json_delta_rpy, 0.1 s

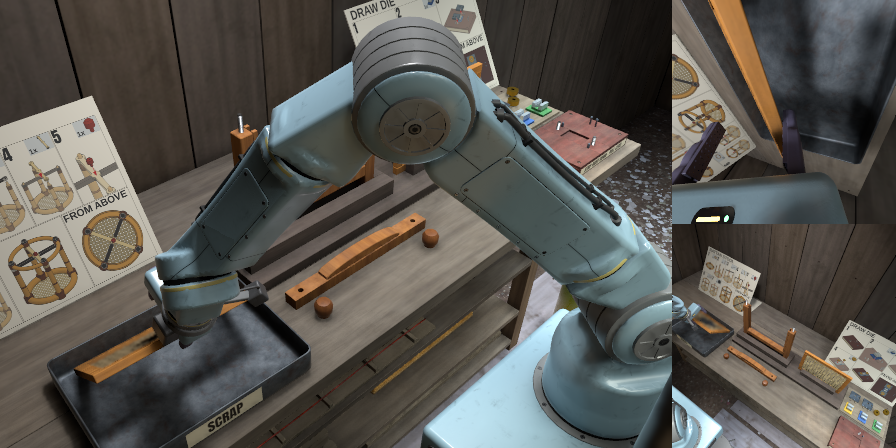R 476 373 106, 42 -2 -91, -91 3 -42, 72. Base. Camera -98 618 779, 58 -52 -63, -67 -74 0

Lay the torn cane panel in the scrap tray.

{"arm": {"position": {"x": -6.8, "y": 0.3, "z": -11.1}}}
